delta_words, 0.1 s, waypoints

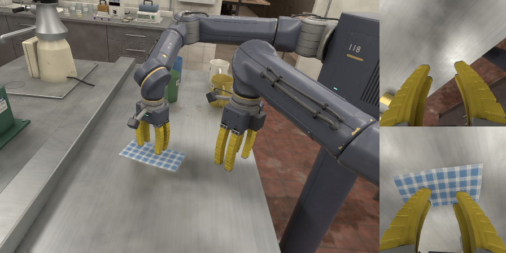R -79 514 696, 0 100 0, -83 0 55, 51. L 140 399 511, -1 100 0, 66 1 75, 51. Camera 542, 5 53 85, 100 -9 0

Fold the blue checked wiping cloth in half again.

R right 3 down 6 near 5 ccw 9 close 1 L right 13 up 9 near 23 cw 2 tipright 1 close 1
